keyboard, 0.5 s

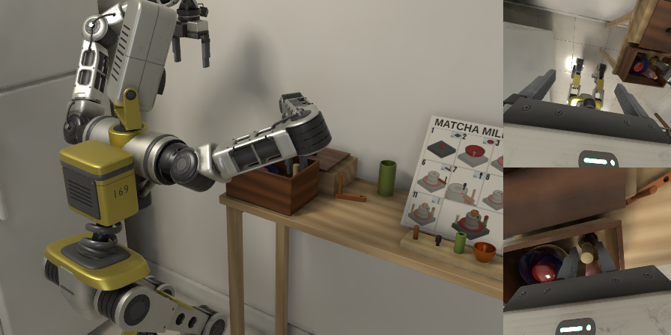R 122 650 1418, 8 99 11, 81 -1 -59, 34. L -186 375 1628, 0 100 0, 77 0 -63, 110. Base. Camera 733, 0 41 91, 100 1 0

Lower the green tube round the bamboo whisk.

R> d41 r71 w2 i1 e2 l1
